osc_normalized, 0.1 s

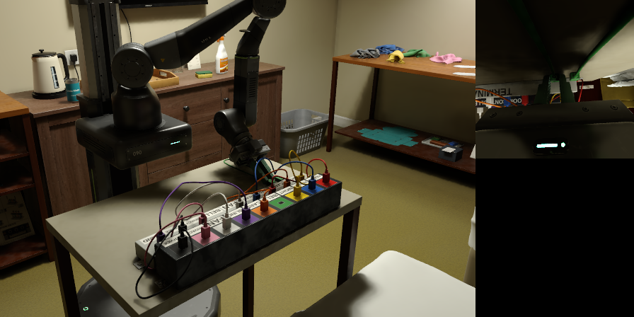R 413 214 17, 82 -3 -57, 3 100 0, 15. Base. Camera 1253 -632 566, -70 61 -38, 66 75 0

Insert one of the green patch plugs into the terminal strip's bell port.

[-0.001, 0.002, 0.029, 0.011, 0.005, -0.001, 1.00, 0.000, 0.000, 0.000]
